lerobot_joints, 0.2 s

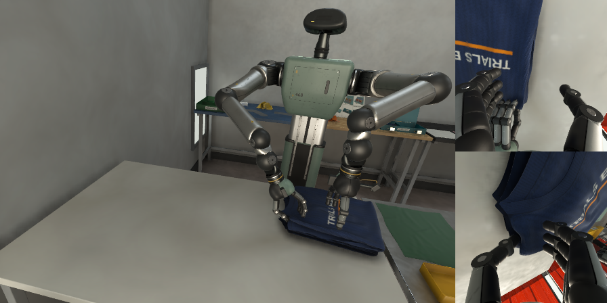R joints 75 20 -98 75 -48 10 26, 572 52 74, -2 55 -84, -47 73 49, 40, tips 0 -30 145, 23 28 147, 0 28 146, -23 27 147. L joints 99 26 -116 81 -69 12 -28, 605 189 154, 0 -1 -100, 99 14 0, 99, tips 0 59 145, 23 -57 147, 0 -57 147, -23 -58 146. Torso joints 801. Base. Camera 1364 88 645, -85 -34 -41, -40 92 6
{"right_j1.pos": 74.6, "right_j2.pos": 19.6, "right_j3.pos": -97.5, "right_j4.pos": 75.0, "right_j5.pos": -47.7, "right_j6.pos": 9.6, "right_j7.pos": 26.1, "right_grip.pos": 32, "right_thumb_x.pos": 0.0, "right_thumb_y.pos": -29.5, "right_thumb_z.pos": 145.0, "right_index_x.pos": 23.0, "right_index_y.pos": 28.0, "right_index_z.pos": 146.7, "right_middle_x.pos": 0.0, "right_middle_y.pos": 28.3, "right_middle_z.pos": 146.4, "right_ring_x.pos": -23.0, "right_ring_y.pos": 27.5, "right_ring_z.pos": 146.6, "left_j1.pos": 99.5, "left_j2.pos": 26.4, "left_j3.pos": -116.3, "left_j4.pos": 80.7, "left_j5.pos": -69.0, "left_j6.pos": 11.8, "left_j7.pos": -27.6, "left_grip.pos": 79, "left_thumb_x.pos": 0.0, "left_thumb_y.pos": 59.4, "left_thumb_z.pos": 145.1, "left_index_x.pos": 23.0, "left_index_y.pos": -57.4, "left_index_z.pos": 146.6, "left_middle_x.pos": 0.0, "left_middle_y.pos": -57.3, "left_middle_z.pos": 147.0, "left_ring_x.pos": -23.0, "left_ring_y.pos": -57.9, "left_ring_z.pos": 146.4, "t1.pos": 801.1, "forward.pos": 0.0, "left.pos": 0.0, "turn_left.pos": 0.0}

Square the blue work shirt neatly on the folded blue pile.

{"right_j1.pos": 74.6, "right_j2.pos": 19.4, "right_j3.pos": -97.5, "right_j4.pos": 75.1, "right_j5.pos": -47.7, "right_j6.pos": 9.5, "right_j7.pos": 26.2, "right_grip.pos": 32, "right_thumb_x.pos": 0.0, "right_thumb_y.pos": -29.7, "right_thumb_z.pos": 145.0, "right_index_x.pos": 23.0, "right_index_y.pos": 28.4, "right_index_z.pos": 146.8, "right_middle_x.pos": 0.0, "right_middle_y.pos": 28.4, "right_middle_z.pos": 146.3, "right_ring_x.pos": -23.0, "right_ring_y.pos": 27.8, "right_ring_z.pos": 146.7, "left_j1.pos": 99.5, "left_j2.pos": 26.4, "left_j3.pos": -116.3, "left_j4.pos": 80.7, "left_j5.pos": -69.0, "left_j6.pos": 11.8, "left_j7.pos": -27.6, "left_grip.pos": 79, "left_thumb_x.pos": 0.0, "left_thumb_y.pos": 59.0, "left_thumb_z.pos": 145.2, "left_index_x.pos": 23.0, "left_index_y.pos": -57.1, "left_index_z.pos": 146.6, "left_middle_x.pos": 0.0, "left_middle_y.pos": -57.3, "left_middle_z.pos": 146.9, "left_ring_x.pos": -23.0, "left_ring_y.pos": -58.0, "left_ring_z.pos": 146.3, "t1.pos": 801.1, "forward.pos": 0.0, "left.pos": 0.0, "turn_left.pos": 0.0}
